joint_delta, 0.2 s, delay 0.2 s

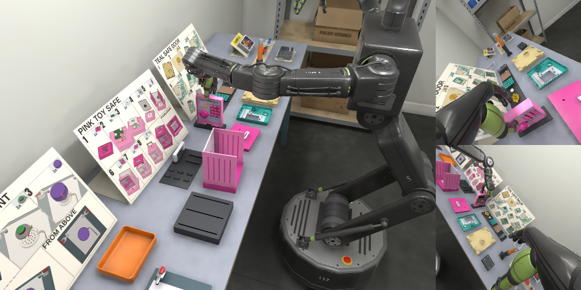R joints 79 86 -27 129 -71 96 -154, 301 -306 383, 1 0 -100, 92 39 1, 96, tips 15 -12 123, 21 106 124, 4 106 125, -13 107 122, -28 104 102. L joints 89 20 -93 44 127 -74 -72, 606 105 158, 0 1 -100, 0 100 1, 37, tips 15 -21 125, 24 -73 125, 6 -73 125, -10 -40 66, -21 -39 59. Torso joints 416. Base. Camera 187 1210 880, 25 -73 -64, -95 -32 -1

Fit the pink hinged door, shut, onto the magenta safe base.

L480497504494493512489499t500500500i500499500m500500500r500500500l499499499 B500500500
